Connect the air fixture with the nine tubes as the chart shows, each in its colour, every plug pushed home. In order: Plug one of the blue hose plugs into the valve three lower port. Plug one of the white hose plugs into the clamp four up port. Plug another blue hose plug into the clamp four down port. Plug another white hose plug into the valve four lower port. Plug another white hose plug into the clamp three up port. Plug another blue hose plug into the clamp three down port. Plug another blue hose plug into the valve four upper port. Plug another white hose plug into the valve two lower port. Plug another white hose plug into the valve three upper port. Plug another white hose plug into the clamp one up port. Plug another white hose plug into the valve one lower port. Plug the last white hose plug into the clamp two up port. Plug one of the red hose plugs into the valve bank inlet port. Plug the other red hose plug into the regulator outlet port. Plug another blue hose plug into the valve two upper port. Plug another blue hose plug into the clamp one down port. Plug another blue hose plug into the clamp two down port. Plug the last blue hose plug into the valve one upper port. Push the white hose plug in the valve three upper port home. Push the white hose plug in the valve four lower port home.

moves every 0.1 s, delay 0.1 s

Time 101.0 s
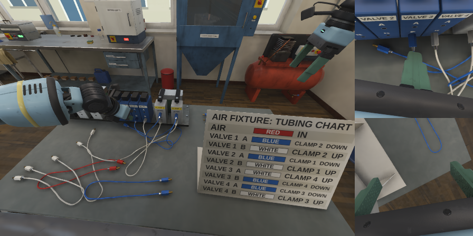C544 R602547354484598506538500592110e610519278 L443607358520587546592499461000e378540284 E505544

L489531506500505501500
L498520507
L501510505
L501504502500500500500
L500501500
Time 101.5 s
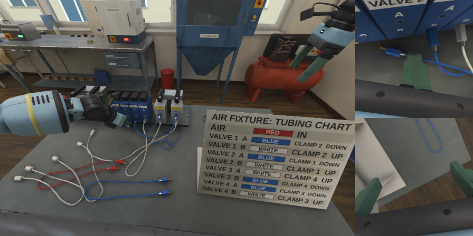C544 R602547354484598506538500592110e610519278 L439619360523587545589500455000e376545283 E505544

hold
hold
L502502501
L503505503
L505510505
L506513506
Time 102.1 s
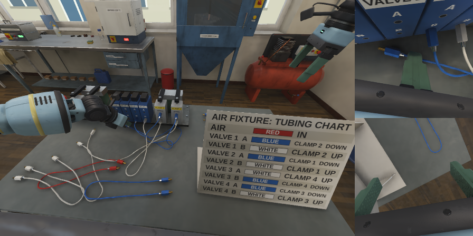C544 R602547354484598506538500592110e610519278 L439620361523587544589500455000e377546284 E505544

L505513505
L504511504e506502506
L501509502
L499506498
L496503491
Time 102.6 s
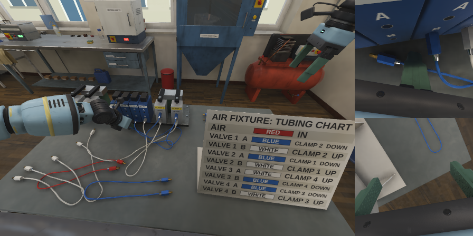C544 R602547354484598506538500592110e610519278 L441626363523587544589500455000e381548287 E505544

L492502485
L490501482
L490501481
L491501481
L491501482
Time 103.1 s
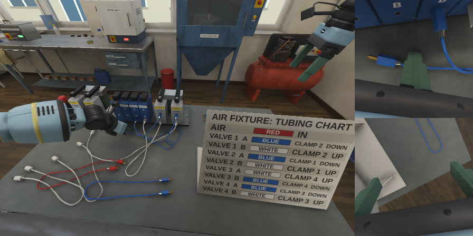C544 R602547354484598506538500592110e610519278 L438626355523586545589500455000e375548281 E505544

L492498484
L493495488
L496487495
L499481501500497500531e498491498
L499484504500487500500e501492502
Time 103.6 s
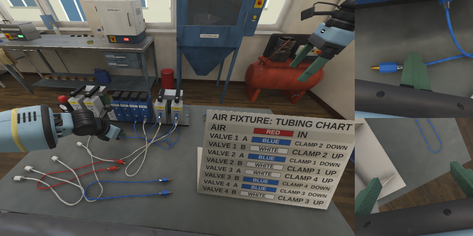C544 R602547354484598506538500592110e610519278 L434624348523587544589500455000e370548274 E505544

L496492503500478500500e504498505
L494496503500473499500e507502508
L493499502500470499500e509503511
L493499502500468500500e511503514
L493500501500467500500e514503516
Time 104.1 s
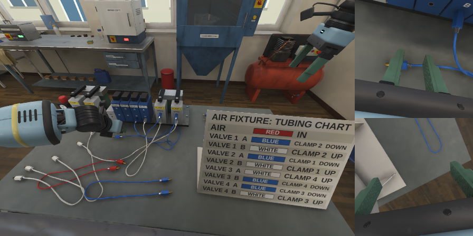C544 R602547354484598506538500592110e610519278 L431619350504587550600499494031e372547278 E505544

L493500501500467500500e516502517
L492500500500467500500e518503518
L492502499500466500500e517504517
L493501499500466500500e518504517
L494501498500466499500e519503516
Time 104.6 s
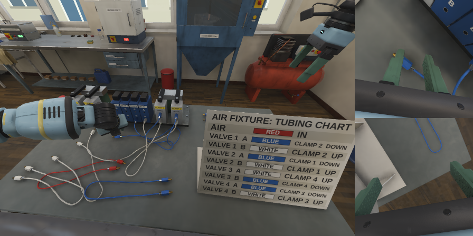C544 R602547354484599506538500592110e610519278 L427619350473587542584500555031e381548287 E505544

L494501498500467499500
L494500498500468500500
L495501497499470500500
L496500498499478500500
L498500499500486500500
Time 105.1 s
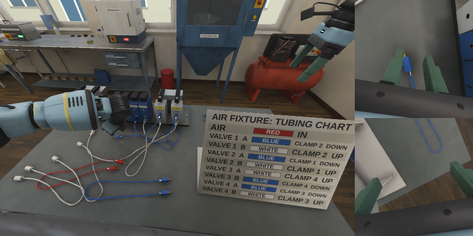C544 R602547354484598506538500592110e610519278 L424619349454587518536500593031e390551294 E505544

hold
L500501499500499500500
L499500500
hold
hold
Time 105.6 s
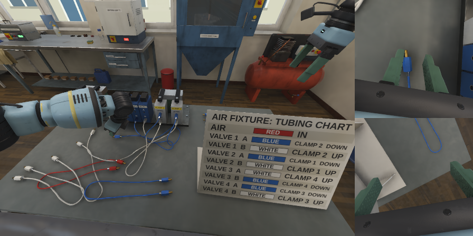C544 R602547354484598506538500592110e610519278 L423619349452587512524500597031e392552295 E505544

L500500500
L501501499500498500500
L501502498500494500500
L502504498500490500500e508500505
L503505498500488500500
L504505497500487500500
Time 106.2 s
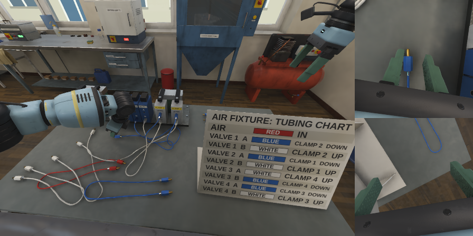C544 R602547354484598506538500592110e610519278 L424621348451587507513500599031e394552296 E505544

L504506496500488500500
L503507497500490501500
L502509498500494501500
L501509499500497500500
L500508500
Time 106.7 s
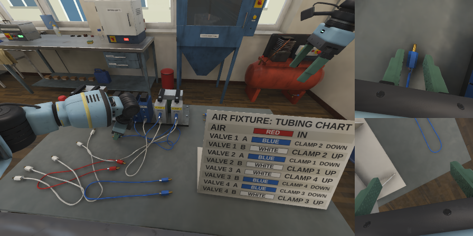C544 R602547354484598506538500592110e610519278 L425625346449586498496500600031e398555298 E505544

L500505501
L500502500
hold
hold
L500502500500500500469
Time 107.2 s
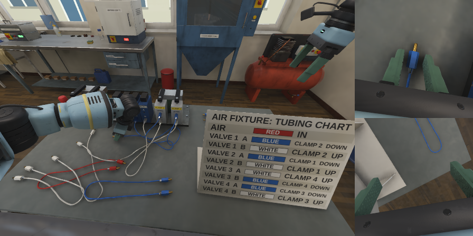C544 R602547354484598506538500592110e610519278 L425626346450586498495500600031e399556298 E505544

hold
hold
hold
hold
hold
L499494502
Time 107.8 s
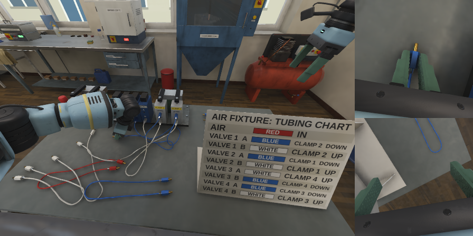C544 R602547354484598506538500592110e610519278 L425626346449586497495500600015e399556299 E505544

L499485502500501500500
L501472501500502500500
L503464500500505500500e494480499
L505465501500512500500e493479498
L508471503500519500500e494483497
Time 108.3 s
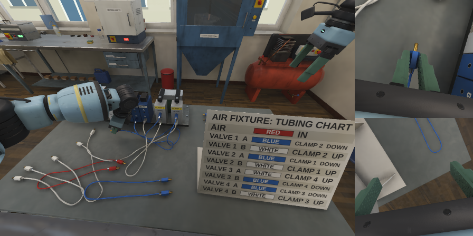C544 R602547354484598506538500592110e610519278 L426613347450586501502500600015e397551298 E505544

L512476505500525500500e494486497
L515480505500529500500e494487497
L516485504499531501500e495490497
L519485506500531500500e493490495
L521490506500531500500e496493497
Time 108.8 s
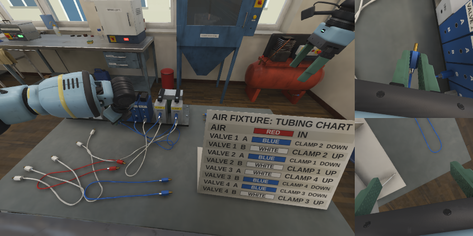C544 R602547354484598506538500592110e610519278 L433602349455586523546500589015e393543296 E505544

L523494505500531500500e494495496
L525496505500531500500e496497497
L526499505500531500500e497498498
L527502504500531500500
L526504503500531500500
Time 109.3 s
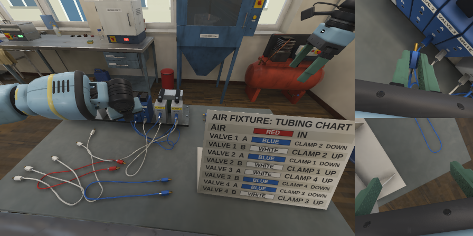C544 R602547354484598506538500592110e610519278 L447600352479587545591501542015e391540295 E505544

L523507504500530500500
L520512504500528500500
L514513508500521500500e498504499
L508511512500513500500e502502501
L505507511
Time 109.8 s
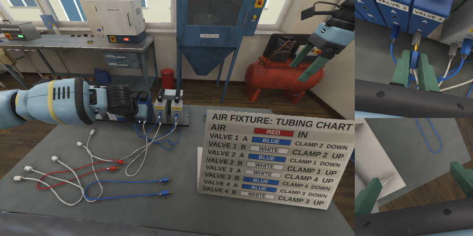C544 R602546354484598506538500592110e610519278 L458605355502587550600501495015e389543294 E505544

L502504508500501499500
L500503504
L500500501500500500500
hold
hold
L500500501
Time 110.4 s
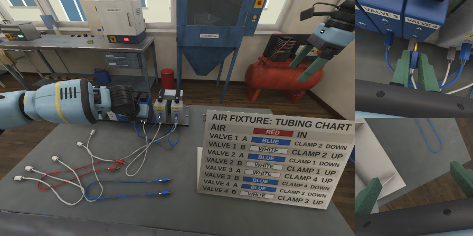C544 R602547354484598506538500592110e610519278 L459607358504587550600500492015e391544295 E505544

L499499503501501500500
L499498504
L499498505
L500499506501501500500
L500499506
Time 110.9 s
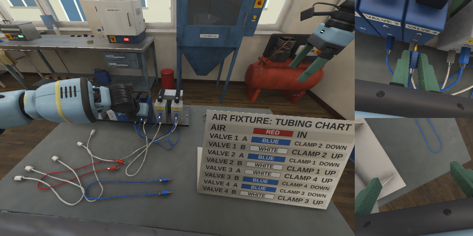C544 R602547354484598506538500592110e610519278 L458606360504586551600500491015e391544295 E505544

L500500505
L501500505
L501500505
L501500505
L500500506
